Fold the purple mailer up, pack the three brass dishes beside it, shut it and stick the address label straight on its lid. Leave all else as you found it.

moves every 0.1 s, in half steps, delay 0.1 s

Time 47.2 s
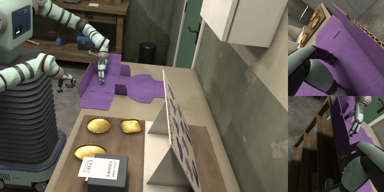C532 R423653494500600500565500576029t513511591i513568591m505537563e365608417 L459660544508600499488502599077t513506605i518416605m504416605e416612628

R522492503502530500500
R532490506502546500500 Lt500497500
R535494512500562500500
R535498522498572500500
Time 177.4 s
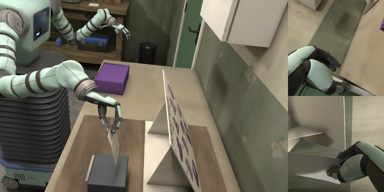C532 R490605371522572434594467495000t513535604i519542605m504543605e393605419 L486621616549587496428542555035t513485605i517437605m504436606e395640643

R487508605500500496500 L501508440505522510500
R485510629499500490500 L502510426509544520500e555470511
R483510641499500488500 L502512422511554523500e571458512
R483510641499502488500 L502510420513556525500e578454506
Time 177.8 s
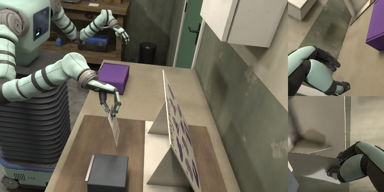C532 R487607399526570434592461495000t513535604i519542605m504543605e389619425 L486624599536593490442530576035t513485605i517437605m504436606e406635644

R483512641499502488500t503519492 L502510418513558525500e586450493
R483512641499502490500 L504510418511558525500e587450479
R483512641501500490500 L502510418511558525500e586450463
R481510641501500488500 L502510416511556525500e583452448
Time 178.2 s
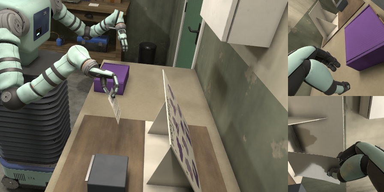C532 R484611430531567433588453494000t513535604i519542605m504543605e393632438 L486628580512599490476513596035t513485605i517437605m504436606e424624640

R481510641499502488500 L502510416509540518500e565468440
R483512641499502488500 L498510418505522510500e543486440
R483512643499500488500 L497506434502510504500e523498451
R481510643499500488500 L498502454
